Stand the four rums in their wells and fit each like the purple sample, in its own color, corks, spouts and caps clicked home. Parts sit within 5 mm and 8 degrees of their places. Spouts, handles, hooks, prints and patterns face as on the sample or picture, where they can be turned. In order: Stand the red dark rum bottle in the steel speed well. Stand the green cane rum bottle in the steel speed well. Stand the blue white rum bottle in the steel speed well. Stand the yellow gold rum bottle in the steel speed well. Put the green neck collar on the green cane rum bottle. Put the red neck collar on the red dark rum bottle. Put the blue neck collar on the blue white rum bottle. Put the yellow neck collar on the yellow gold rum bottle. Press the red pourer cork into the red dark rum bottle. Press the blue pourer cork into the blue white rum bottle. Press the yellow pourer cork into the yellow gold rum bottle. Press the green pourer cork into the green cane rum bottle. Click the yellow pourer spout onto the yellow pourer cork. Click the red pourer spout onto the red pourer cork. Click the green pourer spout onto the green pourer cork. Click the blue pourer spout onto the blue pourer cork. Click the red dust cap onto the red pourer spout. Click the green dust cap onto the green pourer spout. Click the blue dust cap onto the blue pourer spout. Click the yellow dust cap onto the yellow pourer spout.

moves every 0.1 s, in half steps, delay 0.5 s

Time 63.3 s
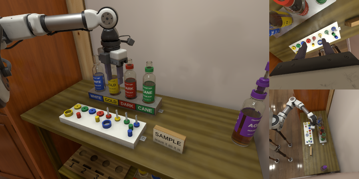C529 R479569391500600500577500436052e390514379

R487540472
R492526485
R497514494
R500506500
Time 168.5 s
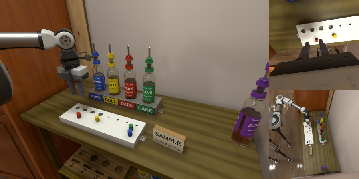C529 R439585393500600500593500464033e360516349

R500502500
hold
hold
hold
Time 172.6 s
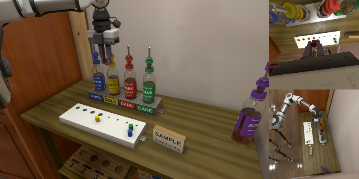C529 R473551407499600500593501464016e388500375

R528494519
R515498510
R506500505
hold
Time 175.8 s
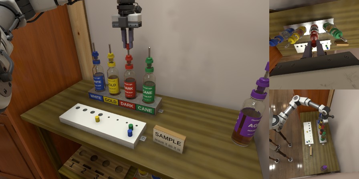C529 R493541420500600500593500464016e411496384

hold
hold
hold
hold
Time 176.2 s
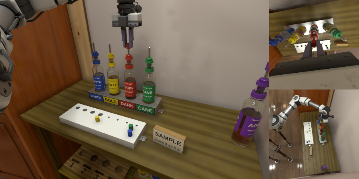C529 R493541420500600500593500464016e411495384

hold
hold
hold
R500486500
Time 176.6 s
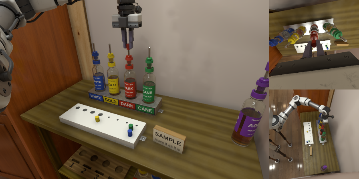C529 R494541420500600500593500464016e411496384

R500472496
R500462478
R499466456
R499496434
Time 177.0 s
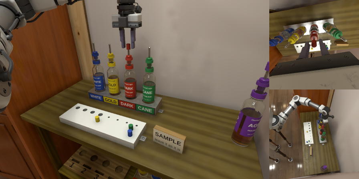C529 R493541420500600500593500464033e411496384

R501532420
R501562420
R500576428
R501582434e482522500
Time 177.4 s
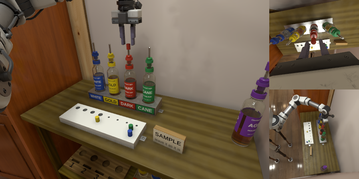C529 R494537418500600500593500464033e411493384

R501584438e488526503
R501584440e491530505
R500586442
R500586444
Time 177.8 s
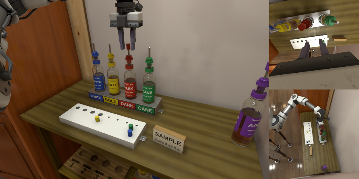C529 R494541403500600500593500464033e406494382

R502586444
R502586442500500500500
R502586442
R502580446
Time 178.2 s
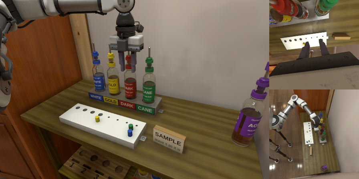C529 R494558390500600500593500464033e403500382

R501572452
R500558464
R501544474
R499528488
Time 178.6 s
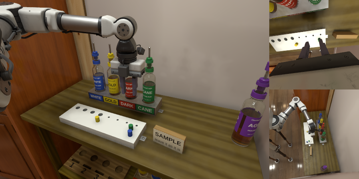C529 R494577377500600500593500464033e404507384

R501516494
R500506498
hold
hold
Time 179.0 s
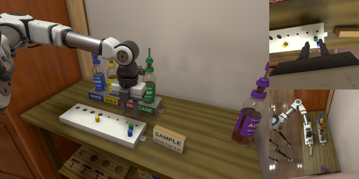C529 R494592367500600500593500464033e407514387

hold
hold
hold
hold
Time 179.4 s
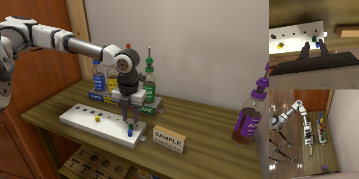C529 R494596365500600500593500464033e408516387

R500520500
R500542500
R500548498
R500540498
R500524498
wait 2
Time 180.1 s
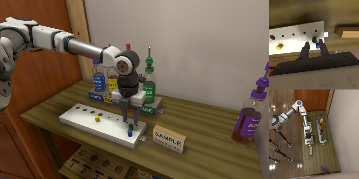C529 R494599365500600500593500464033e408517387

R498500500500500500467
hold
hold
hold
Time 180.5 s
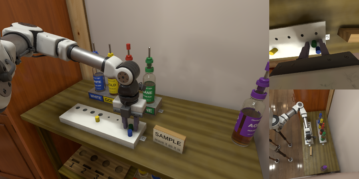C529 R494606365500600500593500464033e410521388

hold
hold
hold
hold
R500484500
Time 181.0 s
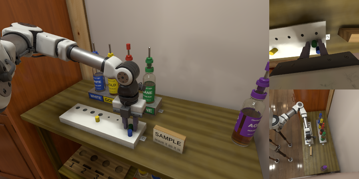C529 R494606365500600500593500464022e410521388

R502466502
R505442509e492476497
R508426515
R517412530
R523404545
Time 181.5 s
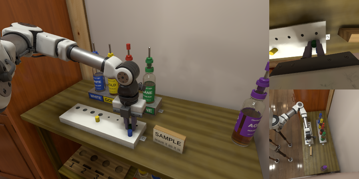C529 R494606365500600500593500464016e410521388

R526402553
R528402553
R528402553
R528402555
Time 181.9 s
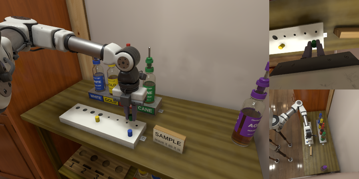C529 R495593367500600500593500464016e408516387

R528402555
R528402555
R528404557
R528408559
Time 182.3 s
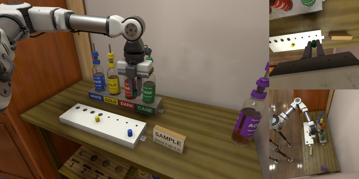C529 R501572378500600500593500464016e410506386

R527418561
R527434563
R524458557
R521478547
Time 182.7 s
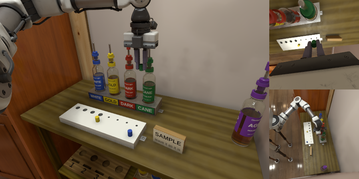C529 R507551390500600500593500464016e415497386

R513492532
R508498519
hold
hold
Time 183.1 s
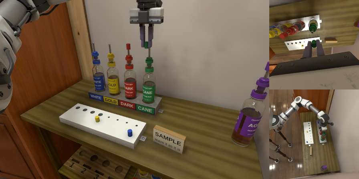C529 R512535403500600499593500464016e423491385

hold
hold
hold
hold
